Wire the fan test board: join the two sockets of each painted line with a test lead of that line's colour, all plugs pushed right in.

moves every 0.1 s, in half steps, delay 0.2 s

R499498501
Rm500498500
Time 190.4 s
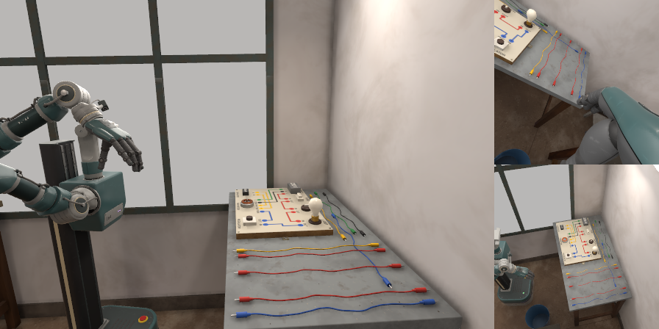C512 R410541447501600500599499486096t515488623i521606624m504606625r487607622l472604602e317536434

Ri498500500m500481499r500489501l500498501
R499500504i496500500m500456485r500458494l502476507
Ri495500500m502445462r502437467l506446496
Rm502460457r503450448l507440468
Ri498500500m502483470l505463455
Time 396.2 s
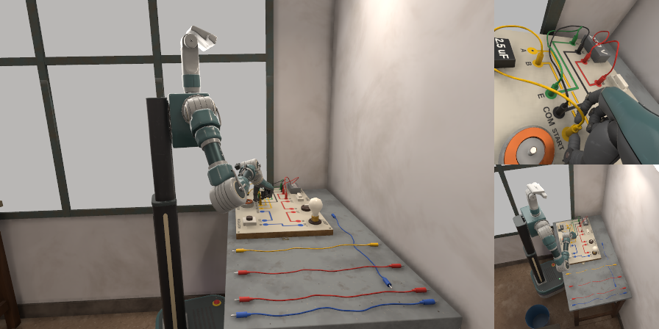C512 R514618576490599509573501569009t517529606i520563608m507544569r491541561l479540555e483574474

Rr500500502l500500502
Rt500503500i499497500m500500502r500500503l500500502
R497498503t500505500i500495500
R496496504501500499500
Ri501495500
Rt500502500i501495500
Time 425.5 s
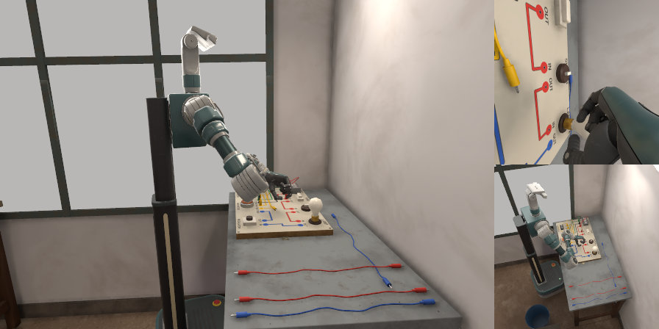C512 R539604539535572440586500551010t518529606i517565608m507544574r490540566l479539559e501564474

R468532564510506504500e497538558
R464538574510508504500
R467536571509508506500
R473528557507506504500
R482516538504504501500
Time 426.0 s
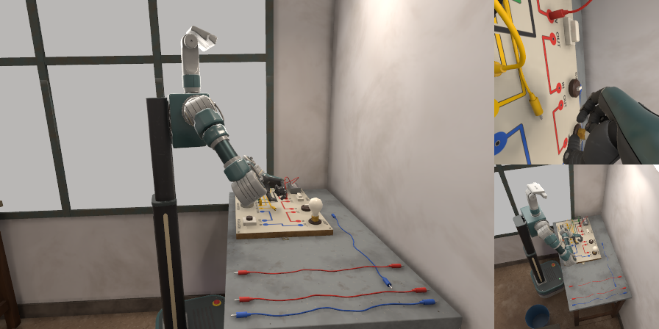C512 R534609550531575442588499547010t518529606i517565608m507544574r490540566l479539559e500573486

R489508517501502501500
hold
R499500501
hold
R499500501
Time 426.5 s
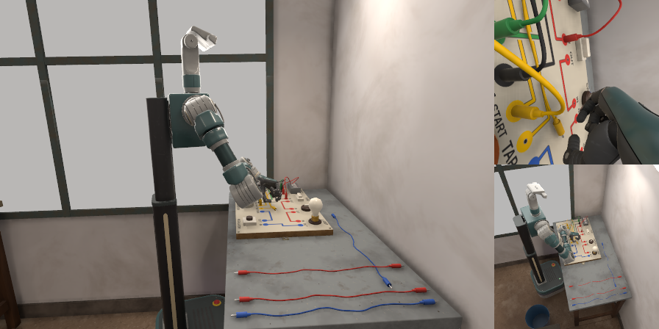C512 R529615561527578444590500543010t518529606i517565608m507544574r490540566l479539559e498578495

R499508501496506499500
R499516501491512494500
R499524504489516495500
R499530504489518495500
R497530503491512497500e478518526
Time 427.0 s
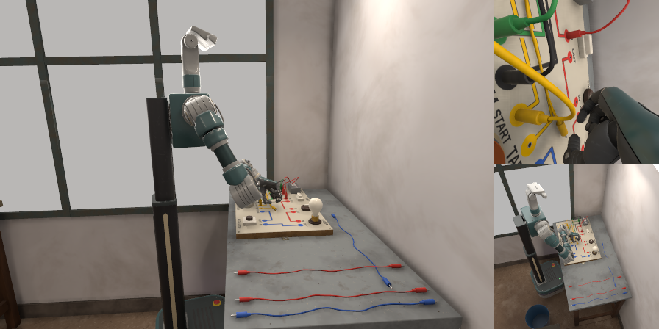C512 R529617561525576440592500538010t518529606i517565608m507544574r490540566l479539559e497579497

R499526501e475514509
R497520500
R499514501
R499508501
R499508501500500500500
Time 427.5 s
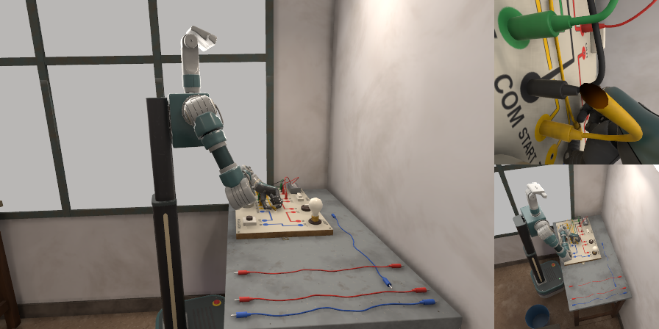C512 R529624561522572434595500532010t517529606i517565608m507544574r490540566l479539559e493583502

hold
Rt501500501
Rt501502501i500498501
R497506503t501504501i501496501
R497504503497500503500e487506502
Rt501504500i501495500
R494506500i501495500
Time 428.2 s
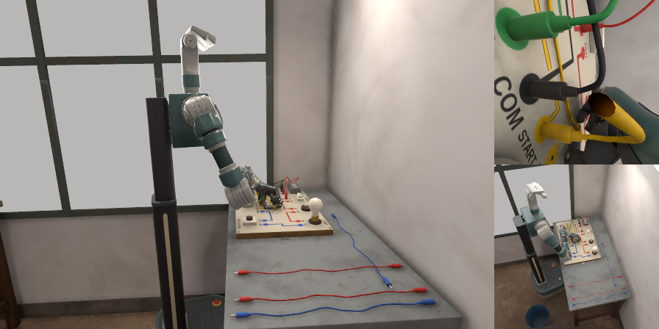C512 R530624561522572435595499531008t517531606i518564608m507544574r490540566l479539559e492583503

Ri500494500
Rt500502500
Rt500499500i500499500
Rt501501499i501496498m500500499r500500499
Rt501505497i501493496m500500497r500500497l500500498
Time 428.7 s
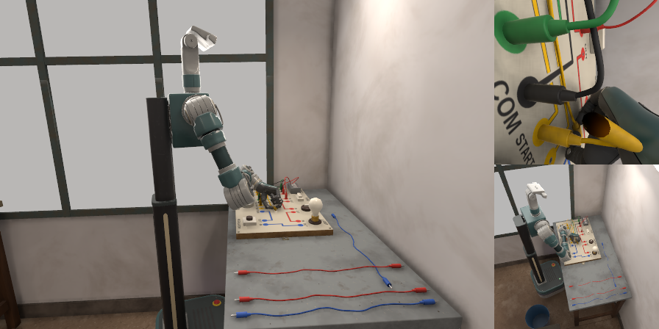C512 R530624561522572434595500531002t517535606i518560608m507544574r490540566l479539559e491584503

Rt501507496i502491495l501500497
Rm500500497r500500497
Rt502510495i502489495m500500497r500500497l501501497
R494498500t502516491i503484491m500500497
R494490500500498500500t503519489i504481489m500500497r500500497l500500498e487506496
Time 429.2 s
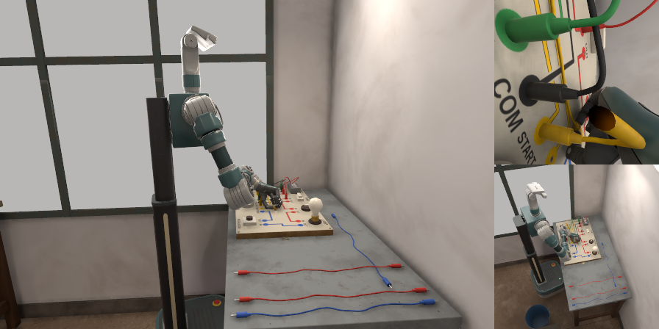C512 R530624561521572434595500531001t517535605i519559607m507544571r491540563l479539557e491584503

R500476500504498499500t503520488m500500497l500500498e477508492
R503466500513498498500t502517490i503484491m500500497r499500497l500500498e473508488
R510460501524500498500t501513493i502488494m500500497l500501498e471504475
R514458500537500497500t501510494i502491495m500500497r500501498l500501498e478498462
R523460500551502494500
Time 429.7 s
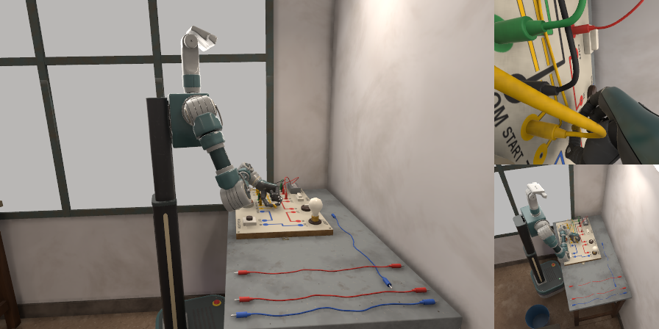C512 R530620561522575437595499532001t518535607i518558608m507544566r490540559l479540553e487585502

R528464500562506493500i502491495m500501498r500501499l500501499
R530464501566510495500
R528462502568514493500
R524462504566516492500t500510494r499502499l500501500e472484445
R518462504566516492500
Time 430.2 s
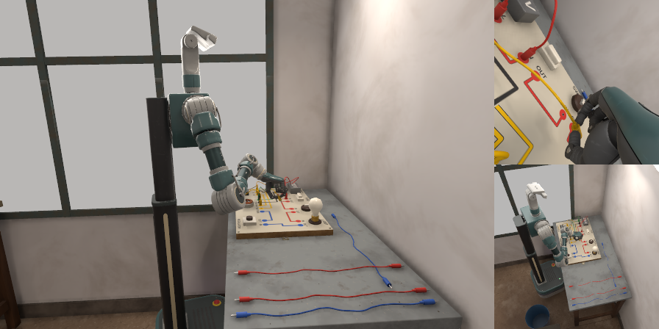C512 R536611562524594477596482523001t518535606i519558608m507545562r490541556l478541551e481583489

R506466506569512495500
R487472504569508498500t500511494
R463484503567504503500t501513492i502488493
R443498504565500507500t501510495i501491496e423468439
R425516503560496516500e419464443
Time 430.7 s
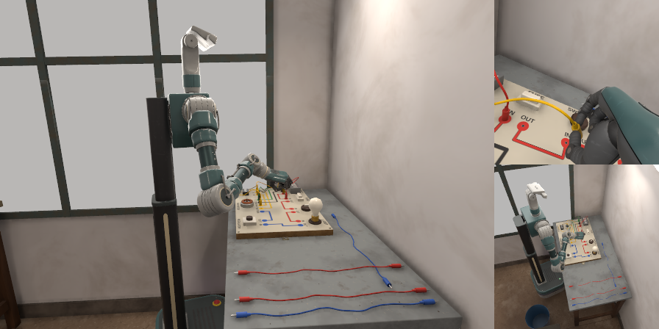C512 R540602565528590532596472496001t518535606i519558608m507545562r490543556l478542551e470579475

R414530503551494522500t501511494i500490495e416466455
R418542501539496523500t501510494i501491495
R431552502527496521500i502491495
R455550504514498514500
R475544503506500508500
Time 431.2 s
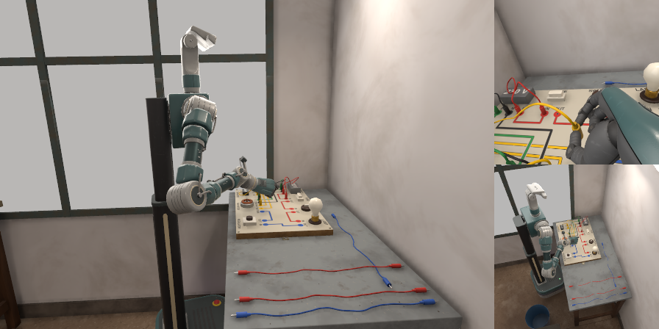C512 R521606567515568572599491488001t517535606i518558608m507545562r490543556l478542551e450571463

R490532502501500504500
R497520500
hold
hold
hold
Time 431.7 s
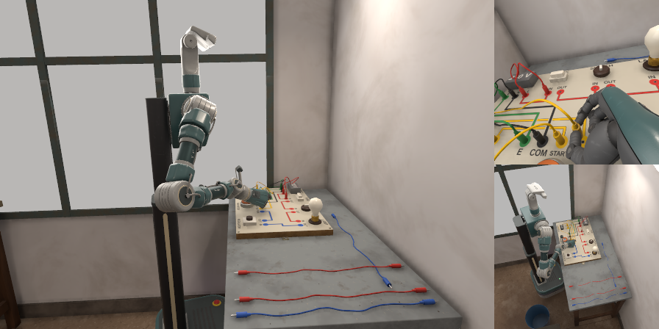C512 R514615567509563577599499488001t517535606i519558608m507545562r489543556l478542551e442571464

R500500503
hold
R500502503
hold
R500500503
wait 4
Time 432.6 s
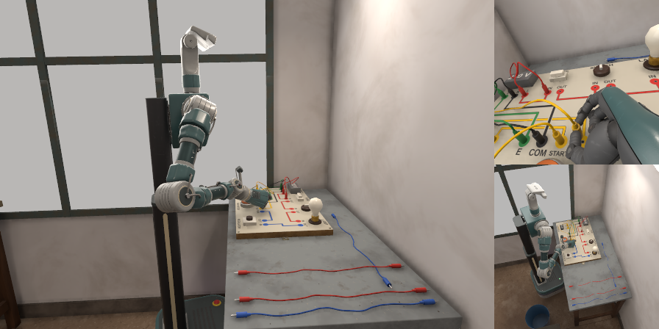C512 R514616567509563577599499488001t517535606i519558608m507545562r489543556l478542551e442571465

R500504500493502502500t502509495
R497506500489502503500
R499506501492500503500i501492495
R501506504
R503508503
R501506504
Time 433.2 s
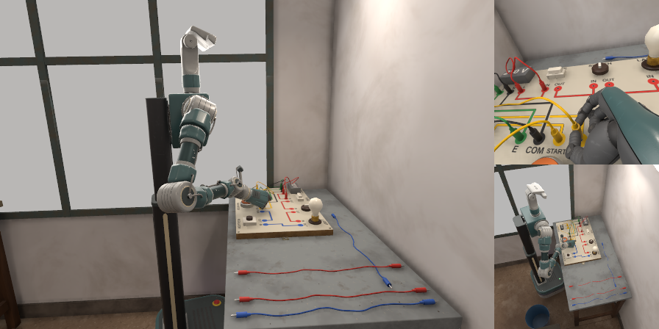C512 R514617567509567573599500488001t518535606i518558608m507545562r489543556l478542551e444572465

R500506503t501508495i502492496e504498499
R500506503e504498499
Re501498499
hold
hold
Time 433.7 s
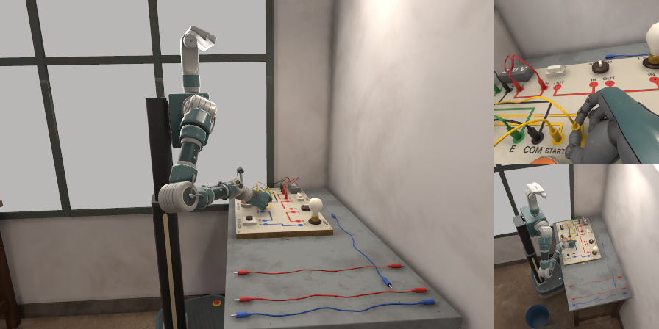C512 R514618567509567573599500488001t518535606i519558608m507545562r490543556l478542551e445572465

R499500501486500500500
R499500501473500502500
R500500503468500505500
R499502501468500505500
R499502501466500503500e531520519
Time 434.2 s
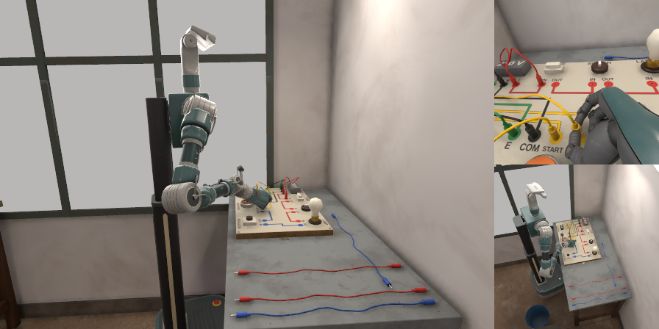C512 R514619567508576565599500488001t519535606i520558608m507545562r489543556l478542551e447573466

R499500501466500503500
R499500501466500503500t500508496
R499500501468500505500
R496500501480500503500
R497502500493500502500
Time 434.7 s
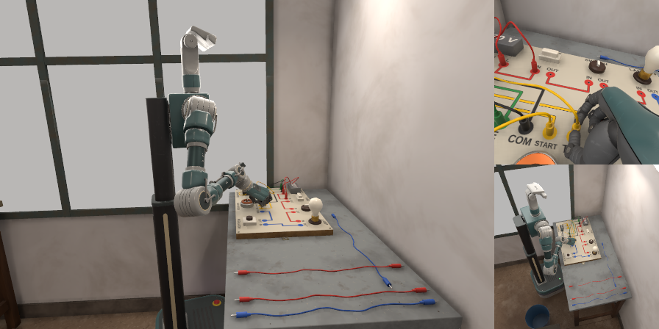C512 R514619566506592539599499487001t519535606i520558608m507545562r489543556l478542551e454579473

R497502500t500509496
Rt500511495i501490495
Rt501514492i502487492m500500501
R497504500t502520488i503481487
R497508500t502522485i505479485
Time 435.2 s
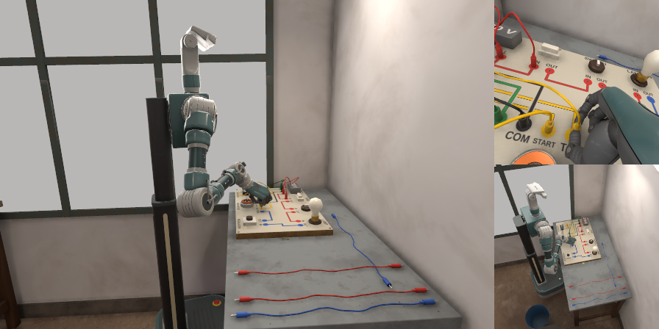C512 R514619566505594534599500488001t519535606i519558608m507545562r489543556l478542551e456581476

R496512499t502523484i505478484
R496512501
R494512500
R494514500
R496514499500498503500
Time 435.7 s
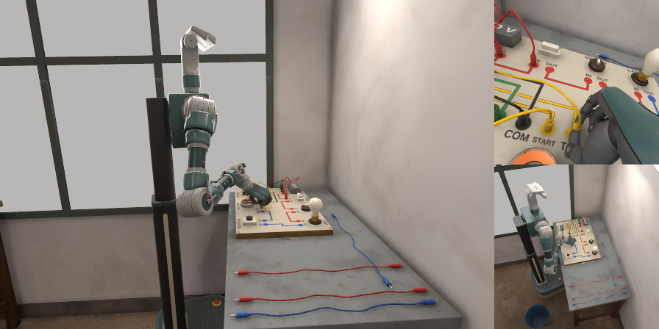C512 R514621566505594534599499488001t519535606i519558608m507545563r489543556l478542551e455581476

hold
R496510501499500501500
hold
hold
R494512500
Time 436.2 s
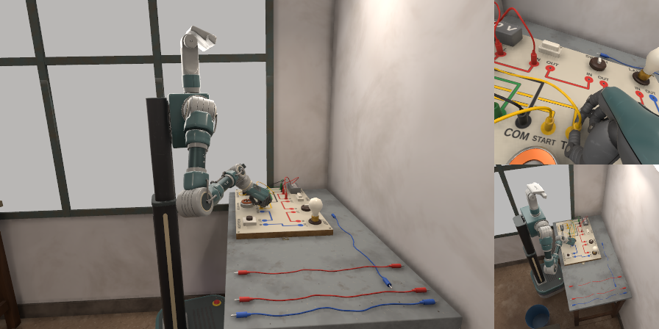C512 R514621566504594534599500488001t520536606i519558608m507545563r489543556l478542551e455581476

R494514500
R494514500
hold
hold
R499506501t500512493i502487493
R499502501t499500500i500499500
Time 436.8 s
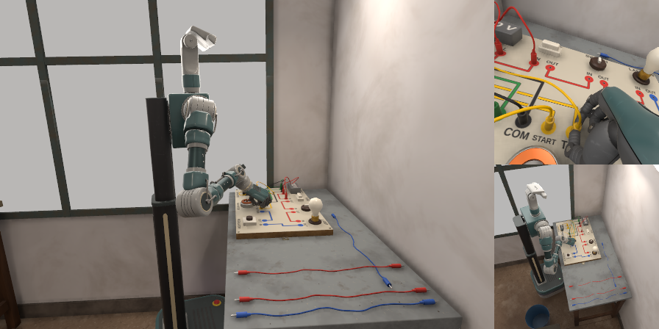C512 R514622566505594534599499488001t520536606i519558608m507545563r489543556l478542551e455581476

R500500500t500499500i500501500
R500498500t500498500i499502500
R499492496t500498500i499502500
R498486490t500497501i499503500
R500474480501504499500t499495501i499505500m500499504r500499504l501498502e505484477
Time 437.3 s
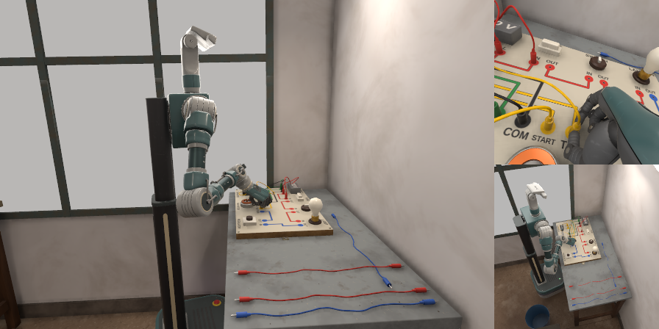C512 R514622566504594534599500488004t520534606i519560608m507545563r489543556l478542551e455581476

R502464475501508496500t499497500m500499507l500499503
R508456469503516489500t499499500i500502500m500499507r500498507l501498505
R515454462504524482500t499500500m500500506l500499504
R525456452505538474500t499500500m500500504r500501503
R532462444505548469500r500500502l500500502e446500509
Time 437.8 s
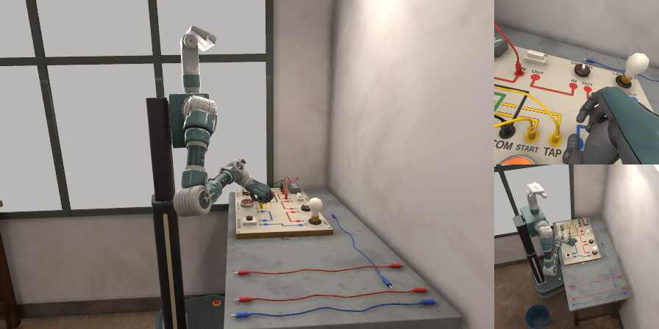C512 R516613559512593535598495480009t519530607i518565608m507543570r490541562l478540555e454578471

R532470436504556465500r500500502e442504516
R529476425504560462500m500500501l501500502e442504522
R521480412501562465500e445502522
R515484401500562469500r500499501e454500519
R508490391497560475500l500499501e461498515
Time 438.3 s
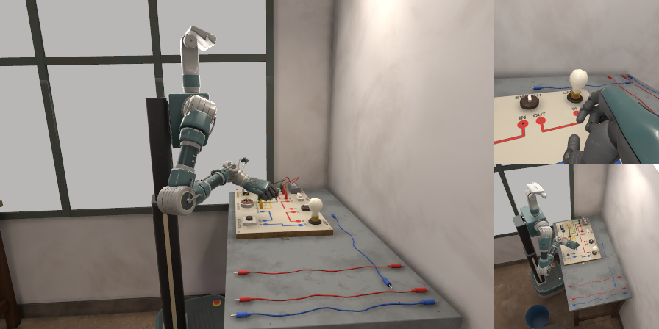C512 R525604541552582523574471439010t518529607i518565608m507543574r490541565l478540559e441578474

R502494383495556482500e468496508
R494498377491552492500e473490499
R488502374490548502500e479484490
R481508373492540514500e481478479
R474512375492534526500e481472468
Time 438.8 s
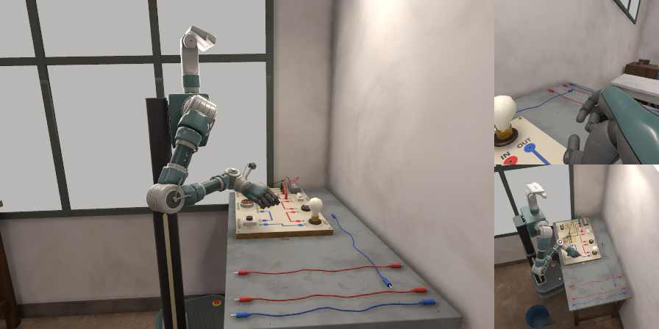C512 R526601510568572489531458415010t518529607i518565608m507543574r490540566l478539560e431576476

R468516377495528537500e484464462
R464522379498522545500e487456456
R460526386501518554500e491456455
R456530393505516561500e499460458
R453534405508514566500e509468462
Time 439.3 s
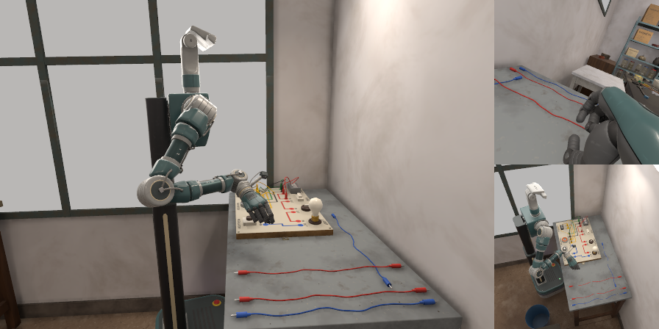C512 R518605476540587471520461410010t518529607i518565608m507543574r490540566l478539560e426568467

R451538416510514568500e518476467
R449540429512514568500e527486476
R451540439515516565500e534494480
R457538453516514558500
R464532465513514549500
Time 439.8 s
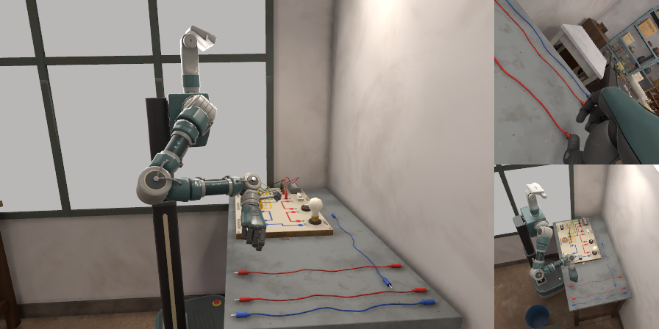C512 R503615453481596478524483404010t518529607i518565608m507543574r490540566l478539560e428560458

R471524478509510537500
R481516488507506524500
R490508496503504511500
hold
R500500503500500500500
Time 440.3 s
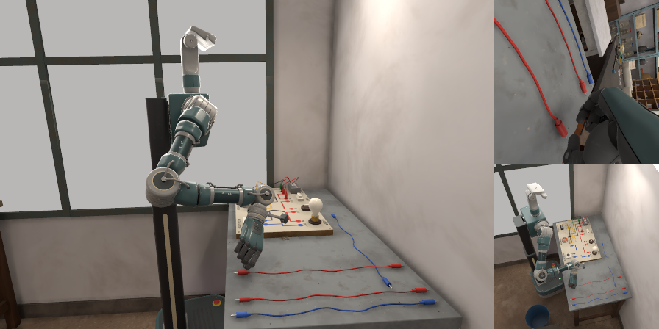C512 R494622445448585491518501402010t518529607i518565608m507543574r490540566l478539560e436561456

hold
hold
R501506501499506504500
R501514501499512510500
R504522501497514514500e541510498
R504528501497514514500e559480471
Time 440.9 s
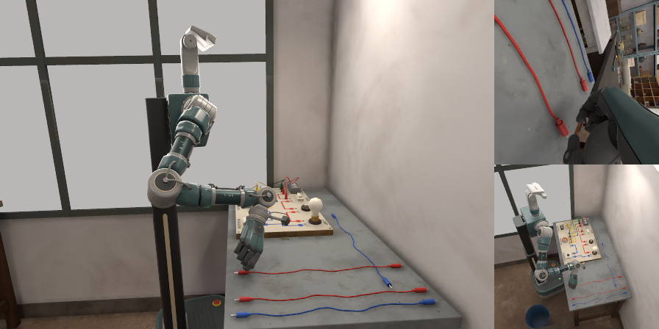C512 R494623445445583493514501401010t518529607i518565608m507543574r490540566l478539560e437561456

R501528501497510509500e549474470
R500524500
R497518503
R497512503
R497510503
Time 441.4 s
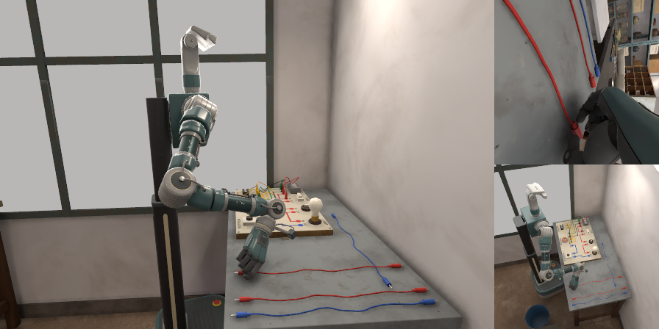C512 R494629445439579496506500400010t518529607i518565608m507543574r490540566l478539560e447560453

R499508501
hold
hold
R499506501503500503500t500505501i500496501
R499504501
Ri501496500
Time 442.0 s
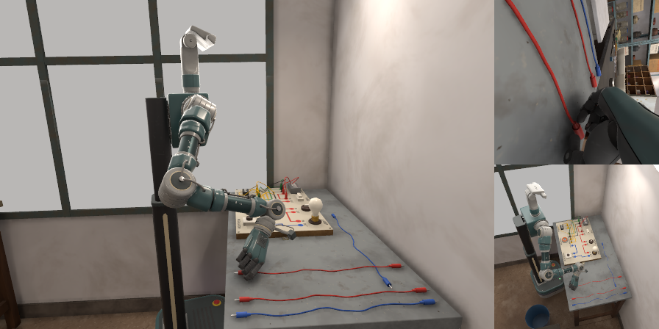C512 R494630445439579496506499400009t517530606i518565607m507543574r490540566l478539560e447561453

R497504506t501502500i501495501
Ri501495500
Rt501502499
Ri500495500
Rt500502500i500495500
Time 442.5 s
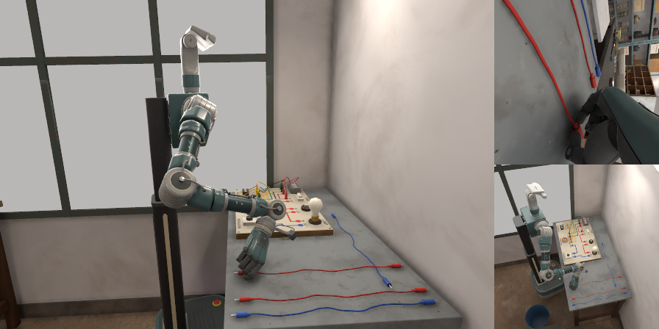C512 R494629445438579497505500400003t517535607i518561608m507543574r490540566l478539560e448561453

Rt500499499i500498499
Rt500503497i501495497m500500498r500501498l501501498
R497504506t501508495i502491495m500500497r500500497
R499498504t502514492i503486492m500500497r500500497l501501497
R499488504t503518489i504482489m500500497r500500497
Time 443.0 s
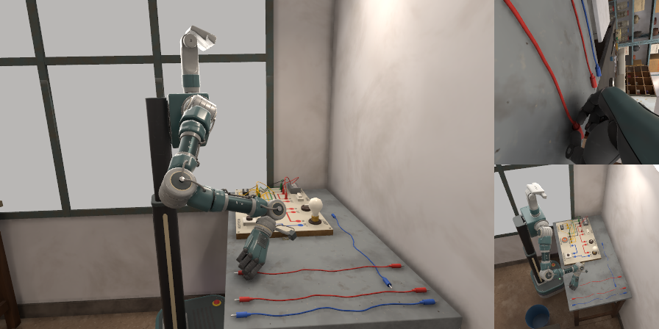C512 R494630445438579497505500400001t517535606i518560607m507543574r490540566l478539559e448561453

R497470500504500499500t502517490i503484490m500500497r500500497l501500498
R499454496508500494500t501514492i502487493m500500497r500500497l500500498
R498434490517502486500t500509495i501491496m500500497r500500497l500500498
R497416486525504477500t501509495m500500497l500500498
R497400480533502466500t503510495i495490494m500500497r500501497l500501498
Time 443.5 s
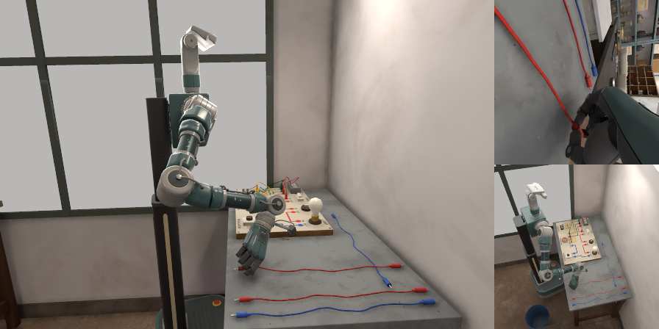C512 R494624445440580499506504400000t518536605i523558607m507544569r490540561l479540555e445558452

R498392476538496458500t504513493i501487492m500500497l500501498
R500384472536488451500t503516491i503485491r500501498l500501498e406478525
R501380470530484449500t503518489i503484489m500501498r500501499e414488534
R502376472523480444500t504520488i502482487l500501499
R507376473516478443500m500501499r500501499
